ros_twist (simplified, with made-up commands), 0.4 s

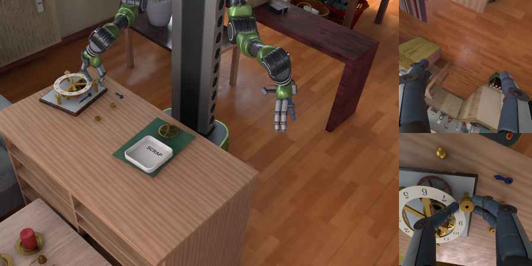R 481 -209 884, 0 0 -100, -16 99 0, 23, tips 0 -20 145, 12 19 146, -12 21 146. L 532 686 1057, 33 34 -88, -94 6 -33, 126, tips 0 75 145, 12 -74 147, -12 -74 147. Base. Camera 1766 920 2073, -68 -31 -67, -46 89 4

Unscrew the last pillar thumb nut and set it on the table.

right_twist: {linear: {x: -0.001, y: 0.000, z: 0.000}, angular: {x: 0.00, y: 0.01, z: -0.12}}
right_gripper: {position: 0.014}
right_thumb: {thumb_x: 0.000, thumb_y: 0.014, thumb_z: -0.008}
right_index: {index_x: 0.000, index_y: -0.007, index_z: -0.003}
right_middle: {middle_x: 0.000, middle_y: -0.009, middle_z: -0.005}
left_twist: {linear: {x: 0.000, y: 0.000, z: 0.000}, angular: {x: 0.00, y: 0.00, z: 0.00}}
left_gripper: {position: 0.126}
left_thumb: {thumb_x: 0.000, thumb_y: 0.000, thumb_z: 0.000}
left_index: {index_x: 0.000, index_y: 0.000, index_z: 0.000}
left_middle: {middle_x: 0.000, middle_y: 0.000, middle_z: 0.000}
cmd_vel: {linear: {x: 0.000, y: 0.000}, angular: {z: 0.000}}
